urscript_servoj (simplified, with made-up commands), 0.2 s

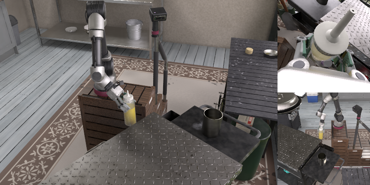R joints -19 8 141 89 44 35, 541 194 977, 11 77 -62, 99 -9 7, 69. Camera 1775 657 1948, -79 -26 -56, -30 95 -2
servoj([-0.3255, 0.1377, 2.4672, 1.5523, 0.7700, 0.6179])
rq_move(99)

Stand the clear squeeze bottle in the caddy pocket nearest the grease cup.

servoj([-0.2340, 0.3795, 2.5149, 1.7664, 0.8710, 0.1904])
rq_move(105)
